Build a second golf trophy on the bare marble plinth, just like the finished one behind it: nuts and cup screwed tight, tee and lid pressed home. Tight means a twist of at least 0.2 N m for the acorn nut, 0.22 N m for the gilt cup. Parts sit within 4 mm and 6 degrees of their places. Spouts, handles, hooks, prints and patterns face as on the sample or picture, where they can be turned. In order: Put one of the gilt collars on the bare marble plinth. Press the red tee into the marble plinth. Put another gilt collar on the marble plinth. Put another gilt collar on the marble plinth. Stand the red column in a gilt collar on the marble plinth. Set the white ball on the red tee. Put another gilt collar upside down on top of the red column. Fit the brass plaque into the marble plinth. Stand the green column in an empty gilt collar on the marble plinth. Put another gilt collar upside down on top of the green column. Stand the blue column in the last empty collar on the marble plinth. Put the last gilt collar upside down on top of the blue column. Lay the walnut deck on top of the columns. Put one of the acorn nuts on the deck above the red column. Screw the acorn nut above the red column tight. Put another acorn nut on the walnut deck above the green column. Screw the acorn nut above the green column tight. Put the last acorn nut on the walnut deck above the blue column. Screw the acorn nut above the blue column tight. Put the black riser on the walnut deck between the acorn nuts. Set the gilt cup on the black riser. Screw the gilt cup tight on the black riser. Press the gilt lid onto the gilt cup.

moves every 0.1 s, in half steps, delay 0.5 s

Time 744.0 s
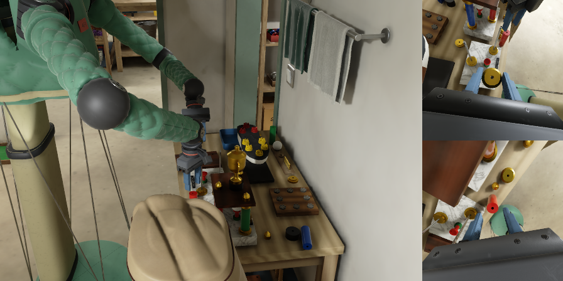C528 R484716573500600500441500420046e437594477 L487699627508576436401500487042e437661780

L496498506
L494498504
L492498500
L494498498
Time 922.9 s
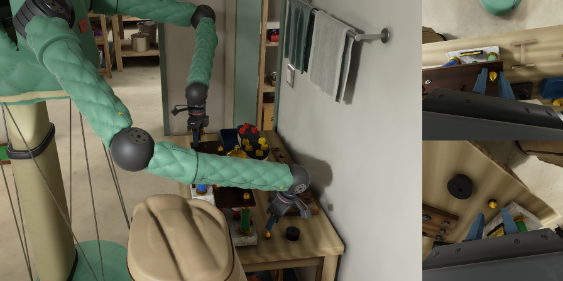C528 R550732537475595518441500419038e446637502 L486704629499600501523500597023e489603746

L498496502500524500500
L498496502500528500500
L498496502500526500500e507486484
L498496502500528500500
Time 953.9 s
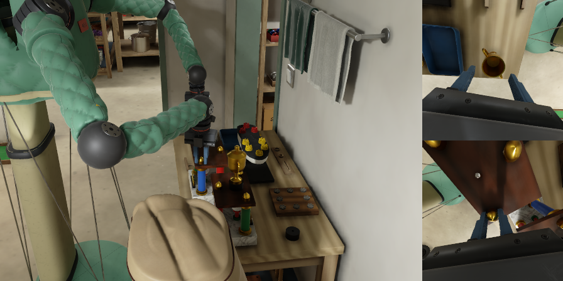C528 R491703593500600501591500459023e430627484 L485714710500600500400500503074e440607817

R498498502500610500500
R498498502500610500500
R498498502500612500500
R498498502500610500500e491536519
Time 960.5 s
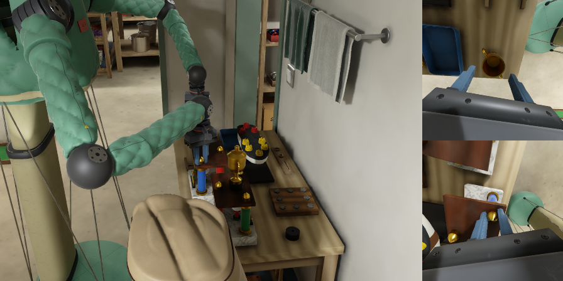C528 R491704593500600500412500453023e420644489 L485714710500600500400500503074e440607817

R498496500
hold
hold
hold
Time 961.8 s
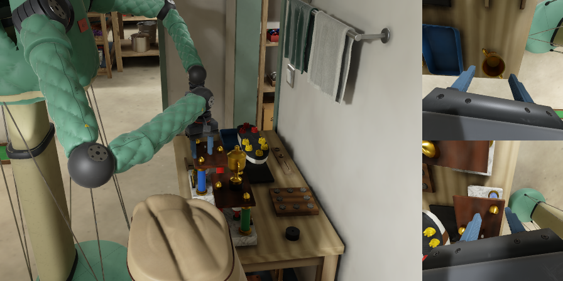C528 R494692593500600500412500452062e423641488 L485714711500600500400500503074e440607817

R577482479500434498500
R571492478500434498500
R565500474500434500500
R564506470500434500500
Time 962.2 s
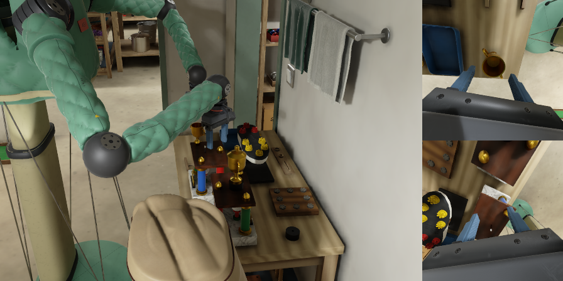C528 R510683591500600500439500421062e434634491 L485714711500600500400500503074e440607817

R558512471500436498500
R554518467500434498500
R554522465500432500500e527486514
R548526465500434500500
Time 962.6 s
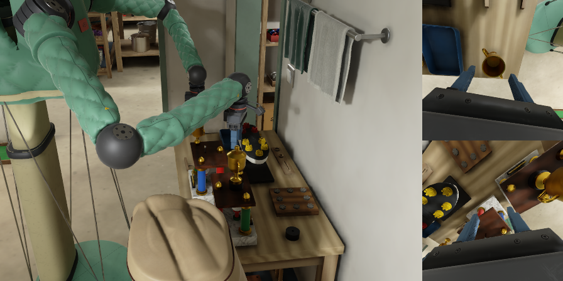C528 R527681586500600500485500401062e441629493 L485714711500600500400500503074e440607817

R544526465500436498500
R540532464500434498500
R540534462500434500500
R538536462500434500500
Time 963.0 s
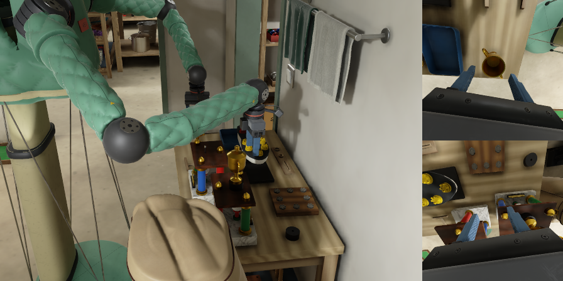C528 R539686579499600500534500406062e445626494 L485714711500600500400500503074e440607817

R536536462500436498500
R534540460500436498500
R532546458500434498500e523502521
R532548458500434498500
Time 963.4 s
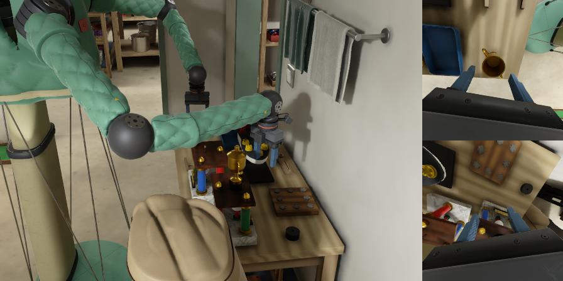C528 R548692572499600500570501429062e447625495 L485714710500600500400500503074e440607817

R529550454500434500500
R529554452500434500500
R529560452500434498500
R529568448500434498500
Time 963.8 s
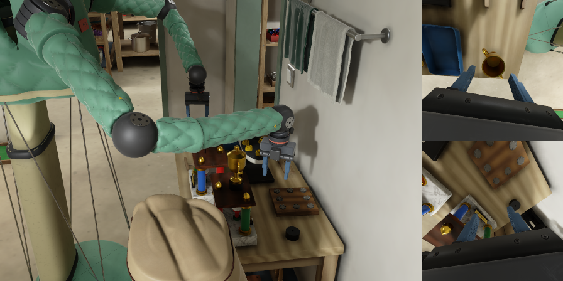C528 R557703562499600501597501476062e450624497 L485714710500600500400500503074e440607817

R527570446498440498500
R521564455498450498500
R514550467500464498500
R507532482500480498500
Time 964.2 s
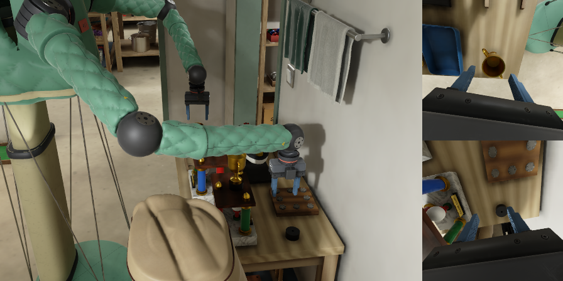C528 R564716551499600501597501526062e452626501 L485714710500600500400500503074e440607817

R502516492500490500500
R498504498
hold
hold
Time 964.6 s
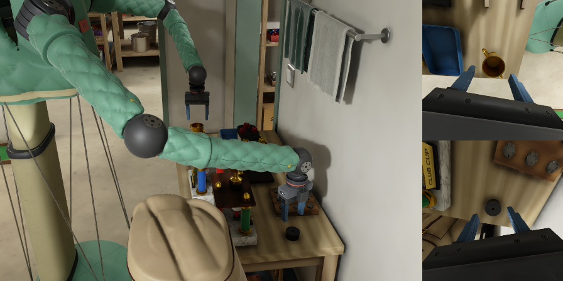C528 R569730541499600500581500559062e455630506 L485714710500600500400500503074e440607817

hold
hold
hold
R498494502
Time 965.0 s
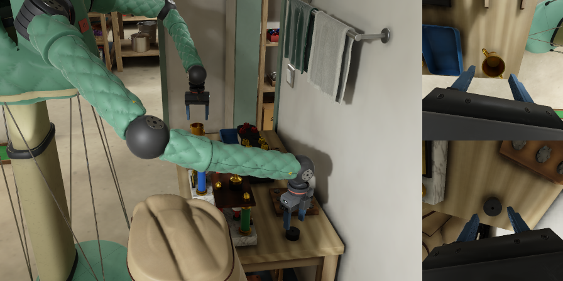C528 R569733540499600500578500563062e455631507 L485714710500600500400500503074e440607817

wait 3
R496512502e518508527
R496528502e520512533
R498536502498500500500e520522541
R498534502
R498528502
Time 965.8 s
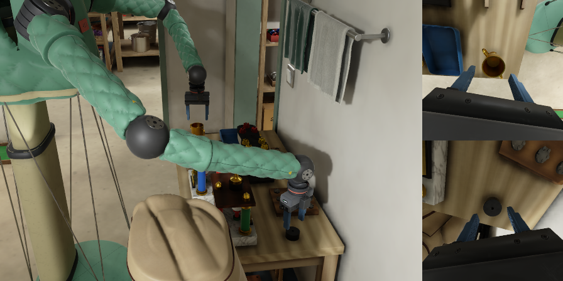C528 R570733540499600500578500562062e455631507 L485714710500600500400500503074e440607817

R498520500
R498510500
R496504500
hold
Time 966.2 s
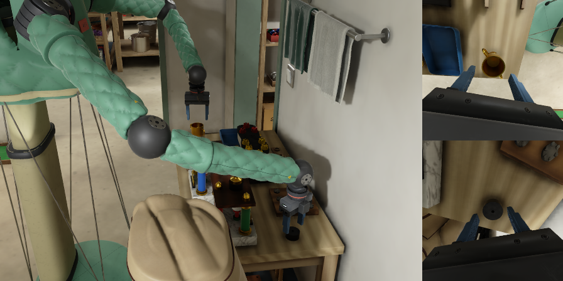C528 R570739541499600500578501563062e457634511 L485714710500600500400500503074e440607817

R498496502
R498496502500500500460
R498496502500500500460
R498496500500500498460
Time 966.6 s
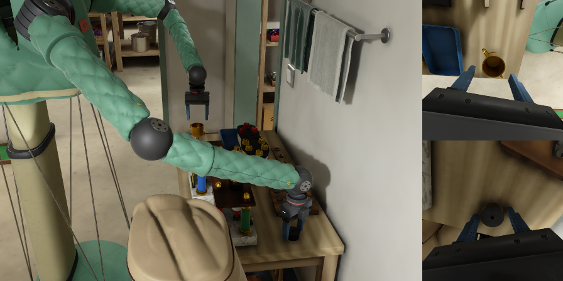C528 R569744540499600500578501562062e457636512 L485714710500600500400500503074e440607817

R498496500500500498490
R498496500500500500490
R498496502500500500490
hold
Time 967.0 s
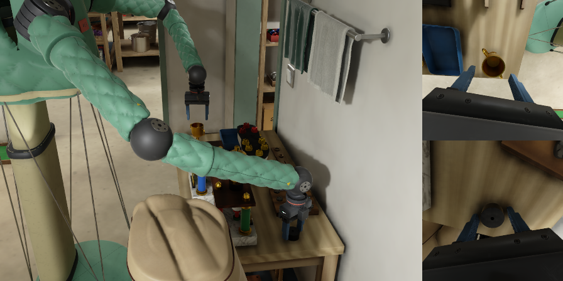C528 R569744541499600500578501562054e457636512 L485714710500600500400500503074e440607817

hold
hold
hold
R496478500
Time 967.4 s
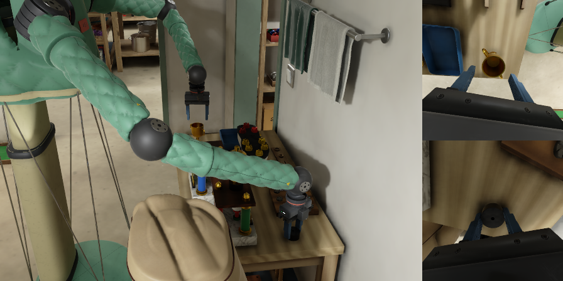C528 R570744541499600500578501562045e457636512 L485714710500600500400500503074e440607817

R496458504500504500500
R497440520500514500500
R494428540500522500500
R489420557500530500500
R482420567500538500500e514480501
R476422568500544502500
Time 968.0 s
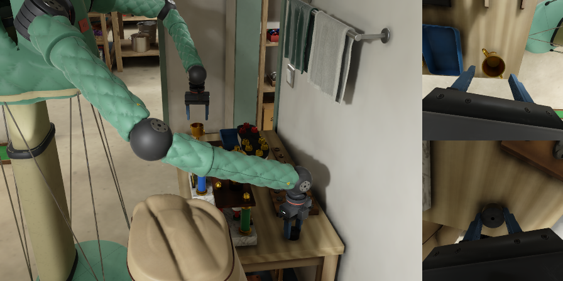C528 R569743541500600499578501562045e456635511 L485714710500600500400500503074e440607817

R470420566500548502500
R460424568500552500500
R454428567502556500500
R446434563502558500500
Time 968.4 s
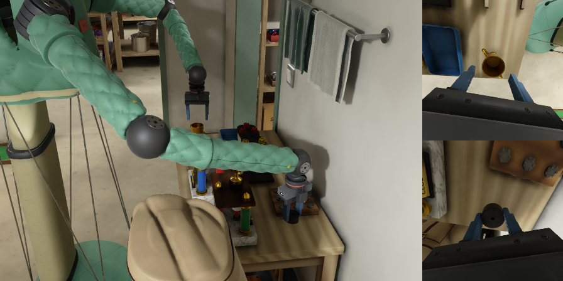C528 R568727550500600499589500546045e455629506 L485714710500600500400500503074e439607817

R438436562500560500500
R433444558500560502500
R427448558502560502500e496504498
R421456557500560502500
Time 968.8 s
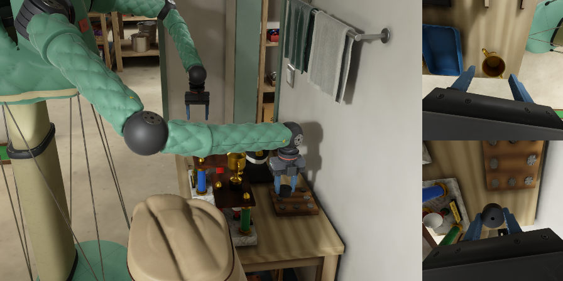C528 R562711565500600499599500511045e453626502 L485714711500600500400500503074e440607817

R417460555500562500500
R413466553500560500500
R413472551500556502500
R407478554502556502500
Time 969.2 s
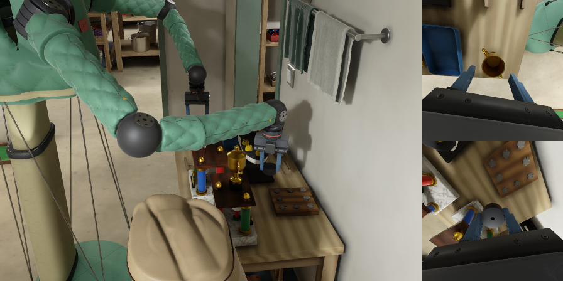C528 R550699577500600500596500471045e451626499 L485714710500600500400500503074e440607817

R409482551502554500500
R407490552500550500500e490526509
R407494552500546502500e495528512
R409500553500542502500e493534516
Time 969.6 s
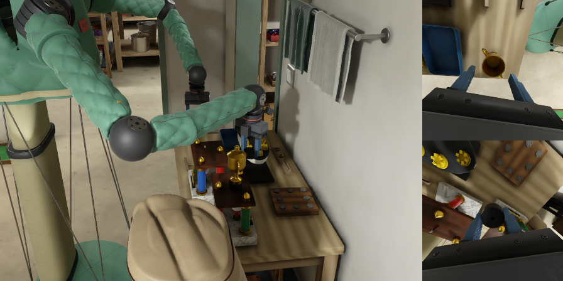C528 R533690589500600500574499432045e446628496 L485714711500600500400500503074e440607817

R419508547500534500500e493536520
R440510536500522500500
R459512522500514502500
R479510511
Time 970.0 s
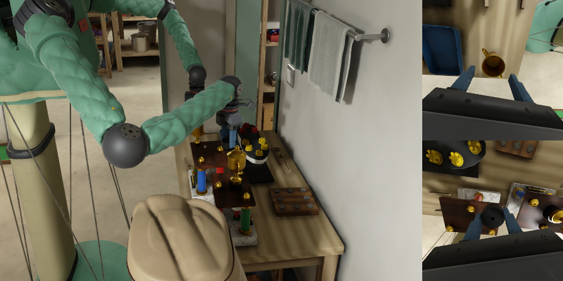C528 R511687602500600500538500407045e441634496 L485714711500600500400500503074e440607817

R490508505500504500500
hold
hold
hold
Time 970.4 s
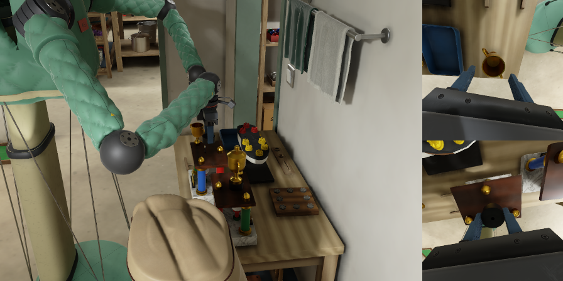C528 R496689611500600500517500401045e439640499 L485714711500600500400500503074e440607817

hold
R498498498
hold
R498498496
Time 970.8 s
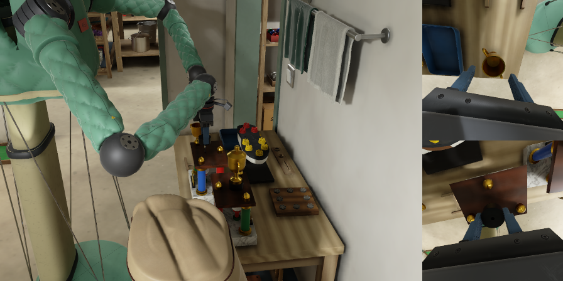C528 R495691612500600500514500401045e439641499 L485714711500600500400500503074e440607817

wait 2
R496498500
hold
R500502500
R502506500502500498500
R500510498
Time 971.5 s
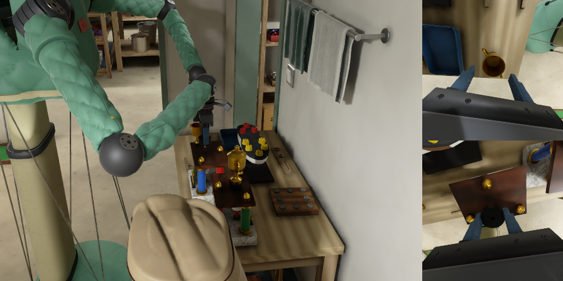C528 R495691612500600500514500401045e439641499 L485714711500600500400500503074e440607817

R500508498
R500508500
R498508500
R498510500
R498510498
R496508498
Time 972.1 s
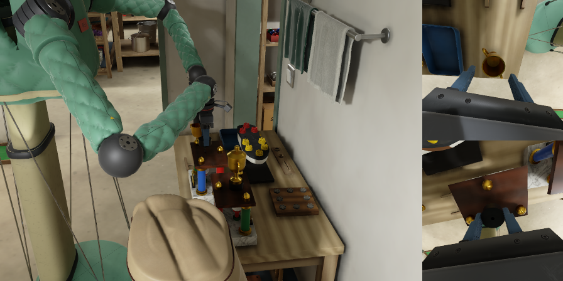C528 R495693612500600501514501401045e438641499 L485714711500600500400500503074e440607817

R496508498
R498498500
hold
R498498498
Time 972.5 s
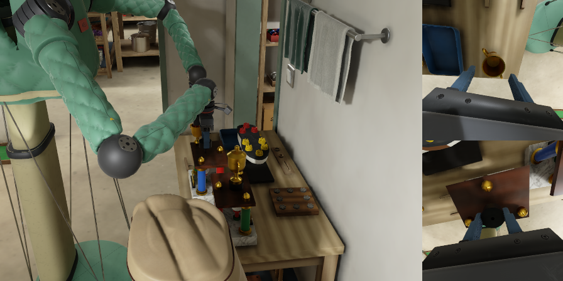C528 R495695612500600501514501401045e437642499 L485714711500600500400500503074e440607817

hold
hold
hold
R496496500
